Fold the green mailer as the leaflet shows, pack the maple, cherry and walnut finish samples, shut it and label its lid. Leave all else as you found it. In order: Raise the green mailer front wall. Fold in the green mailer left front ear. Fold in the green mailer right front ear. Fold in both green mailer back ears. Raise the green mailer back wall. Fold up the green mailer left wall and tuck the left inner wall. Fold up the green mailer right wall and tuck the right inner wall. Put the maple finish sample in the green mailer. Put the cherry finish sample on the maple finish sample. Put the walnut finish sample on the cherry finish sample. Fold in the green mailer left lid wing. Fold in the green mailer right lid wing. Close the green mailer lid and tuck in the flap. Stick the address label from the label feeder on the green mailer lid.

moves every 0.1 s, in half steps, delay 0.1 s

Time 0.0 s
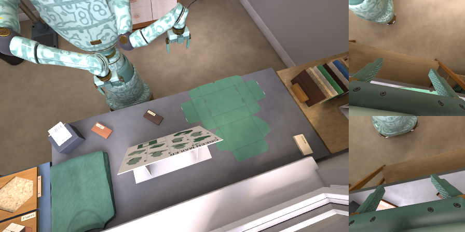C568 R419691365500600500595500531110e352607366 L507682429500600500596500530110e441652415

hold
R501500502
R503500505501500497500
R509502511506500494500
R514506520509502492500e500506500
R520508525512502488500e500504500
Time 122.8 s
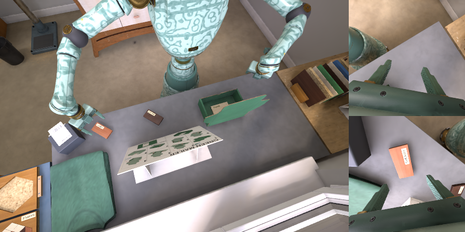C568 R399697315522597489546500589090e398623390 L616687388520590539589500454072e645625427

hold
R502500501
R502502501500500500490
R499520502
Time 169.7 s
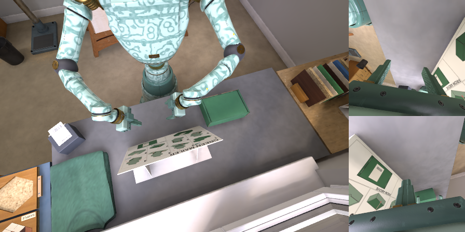C568 R454692315553585504492500600000e380643367 L487692333449586508509514401074e569638383

B506449481
B505454483
B504460485
B504467488
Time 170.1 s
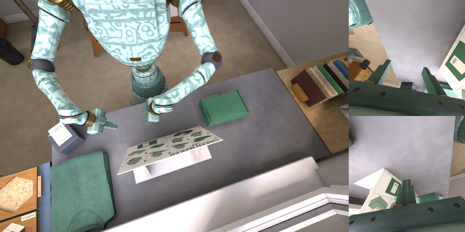C568 R425692311554584501497500600000e353643367 L459692327450586511503514401074e543638372

B503475490
B502483493
B501491497
hold
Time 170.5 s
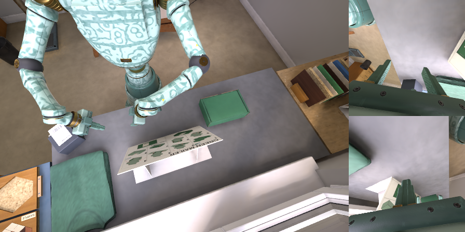C568 R412692310554584500500500600000e339643368 L446692325450586512501514401074e529638367

hold
hold
hold
hold
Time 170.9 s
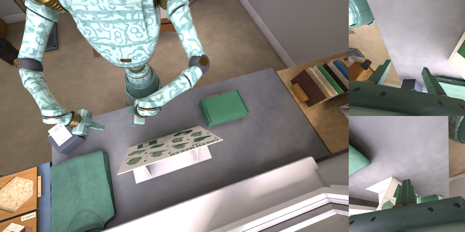C568 R412692310553585500500500600000e338643368 L447692325450586512501514401074e528638367

hold
hold
Re506510504
Re516526510
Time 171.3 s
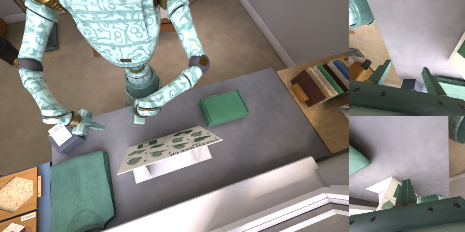C568 R412692310553585500500500600000e338643368 L446692325450586512501514401074e529638367

Re526538516
Re532542517
Re534540517
Re538538517
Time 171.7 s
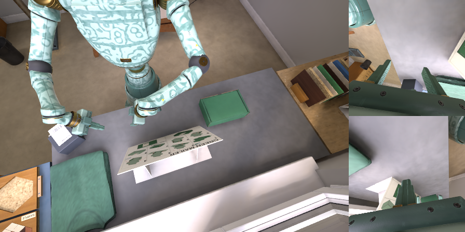C568 R412692310554584500500500600000e343651371 L446692325450586512501514401074e529638367

Re532528513
hold
hold
R496500502498498500536
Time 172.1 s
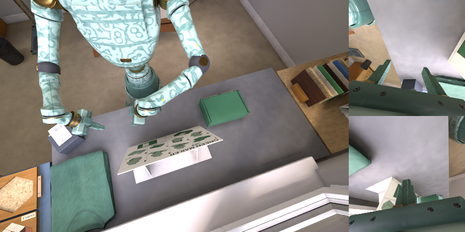C568 R412692310554584500500500600000e349656374 L447692325450586512501514401074e529638367

R476498504490496502500
R452498507480492504500
R424496511468486505500
R402496514460482505500e435512571
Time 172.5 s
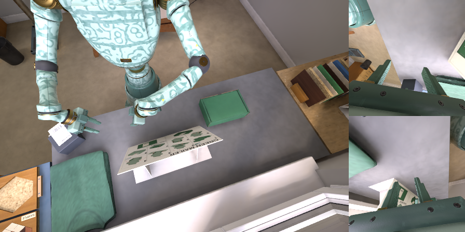C568 R404692311552585493495511599036e345657377 L447692325450586512501514401074e529638367

R392494514456482505500e434510583
R390494514454482507500e438504587
R392494514454480507500e444500587
R392494516454480507500e454496587
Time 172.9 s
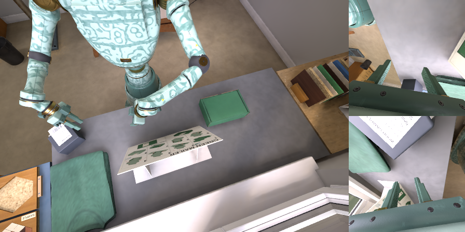C568 R383691314551582474482540590036e330659395 L446692325450586512501514401074e529638367

R392492514454482507500e464496585
R392490514454482507500e476498578
R394492516456482507500e487502568
R400492514458482507500e497504554
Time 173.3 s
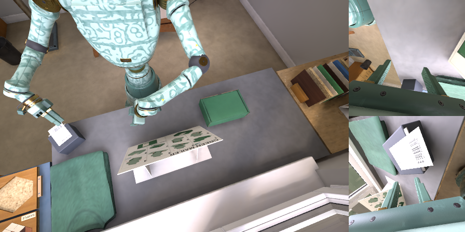C568 R356689317553570452466569564036e322658413 L446692325450586512501514401074e529638367

R420494512466486505500
R444496509476490502500
R472498503486496502500
hold
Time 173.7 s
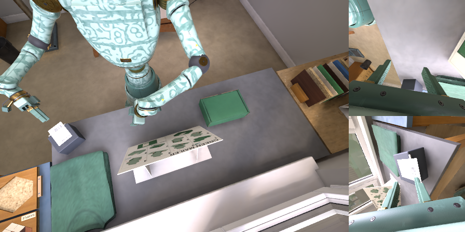C568 R340688319557559442459581542036e321659421 L446692325450586512501514401074e529638367

R502500500500500500500
hold
hold
R498520502492498492500
R494540504484496484500
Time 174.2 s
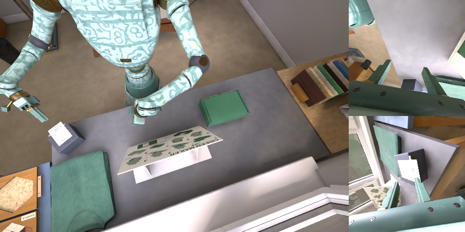C568 R340688319556559442459581542036e322659422 L446692325450586512501514401074e529638367

R492550502480496480500
R496548500478496480500
R506534492484498486500
R516520486492500492500
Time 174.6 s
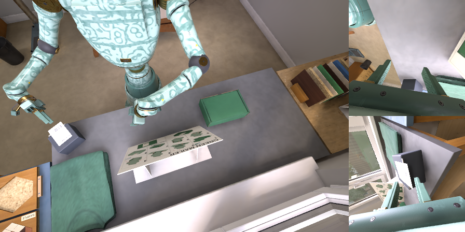C568 R338698319566541437470591528036e330666420 L446692325450586512501514401074e529638367

R520512482496500496500
R522508480498500498500
R520504480498502498500
R518502482
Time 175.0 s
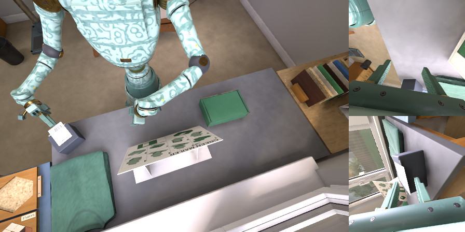C568 R343701316568535436474594524036e334668415 L446692325450586512501514401074e529638367

R512502488
hold
hold
R500498502500500500464
